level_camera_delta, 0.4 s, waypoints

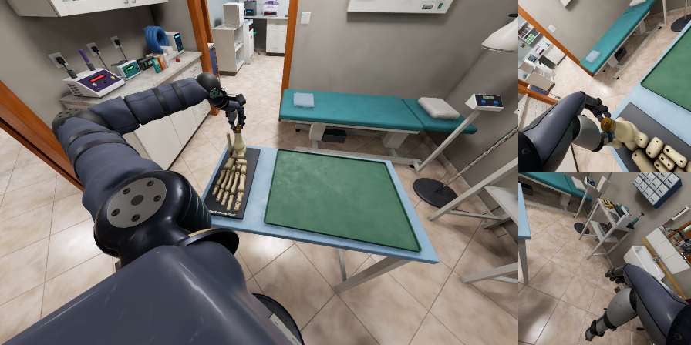R 570 306 -249, 0 100 0, 87 0 49, 96, tips 15 -12 123, 21 106 124, 4 106 125, -13 107 122, -28 104 102. L -90 401 616, 0 100 -1, -46 -1 -89, 21, tips 15 -30 124, 24 -66 125, 5 -66 125, -10 -41 59, -20 -38 56. Base. Head 51 48. Camera 591, 0 74 67, 100 0 0

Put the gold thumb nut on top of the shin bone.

R500501499500498500500t500500500 L499500502501581499486t502485496i499508498m500508497r500500500l500499500 B500500500 E495500
